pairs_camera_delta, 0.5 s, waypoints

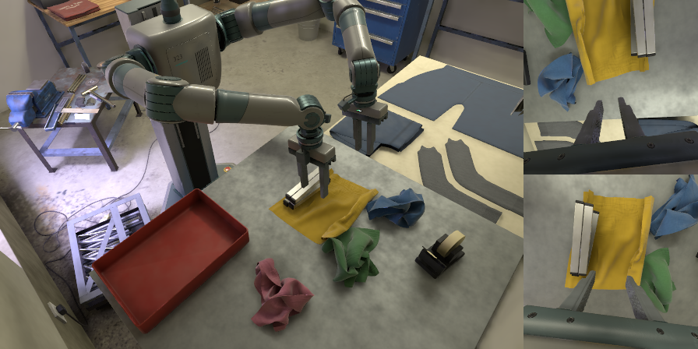R 156 40 993, 16 75 64, 69 38 -62, 63. L 335 -86 1090, 19 76 62, -68 -35 64, 32. Base. Camera 887, -5 -68 -73

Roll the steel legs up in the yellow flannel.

R: position x=-13 y=-43 z=+75 rotation rx=+5.9 ry=-4.7 rz=+4.0 grip=+5 | L: position x=-27 y=-53 z=+63 rotation rx=+6.6 ry=-4.8 rz=+4.0 | base forward=+0 left=+0 turn_left=+0.0
